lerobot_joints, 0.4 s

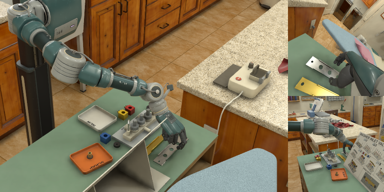R joints 87 18 -114 68 58 -47 72, 702 -30 896, 0 1 -100, 100 0 0, 49, tips 15 15 124, 23 78 125, 7 79 125, -10 41 66, -21 39 60. Torso joints 747. Base. Camera 1312 -1154 2045, -45 67 -59, 81 59 5
{"j1.pos": 86.9, "j2.pos": 18.1, "j3.pos": -113.9, "j4.pos": 68.2, "j5.pos": 57.9, "j6.pos": -46.6, "j7.pos": 72.2, "grip.pos": 51, "thumb_x.pos": 15.1, "thumb_y.pos": 15.1, "thumb_z.pos": 124.3, "index_x.pos": 23.3, "index_y.pos": 78.3, "index_z.pos": 125.2, "middle_x.pos": 6.6, "middle_y.pos": 79.0, "middle_z.pos": 125.1, "ring_x.pos": -10.1, "ring_y.pos": 40.7, "ring_z.pos": 66.4, "little_x.pos": -21.1, "little_y.pos": 39.2, "little_z.pos": 59.7, "t1.pos": 747.2, "forward.pos": 0.0, "left.pos": 0.0, "turn_left.pos": 0.0}

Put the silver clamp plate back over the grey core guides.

{"j1.pos": 84.9, "j2.pos": 16.6, "j3.pos": -115.4, "j4.pos": 65.3, "j5.pos": 57.8, "j6.pos": -44.5, "j7.pos": 71.9, "grip.pos": 50, "thumb_x.pos": 15.2, "thumb_y.pos": 15.5, "thumb_z.pos": 124.3, "index_x.pos": 23.3, "index_y.pos": 77.9, "index_z.pos": 125.2, "middle_x.pos": 6.6, "middle_y.pos": 79.0, "middle_z.pos": 125.1, "ring_x.pos": -10.1, "ring_y.pos": 40.7, "ring_z.pos": 66.5, "little_x.pos": -21.7, "little_y.pos": 39.3, "little_z.pos": 59.2, "t1.pos": 747.7, "forward.pos": 0.0, "left.pos": 0.0, "turn_left.pos": 0.0}
